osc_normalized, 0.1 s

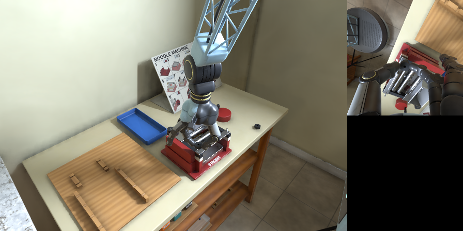R 573 68 148, 0 1 -100, 97 23 0, 22, tips 0 -25 175, 30 95 176, 0 20 178, -30 95 176. Base. Camera 274 587 697, 50 -64 -59, -80 -60 -3

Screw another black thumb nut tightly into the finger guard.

[0.001, 0.000, -0.010, 0.000, 0.000, 0.000, 0.90, 0.000, 0.000, 0.000, 0.000, 0.000, 0.000, 0.000, 0.000, 0.000, 0.000, 0.000, 0.000, 0.000, 0.000, 0.000]
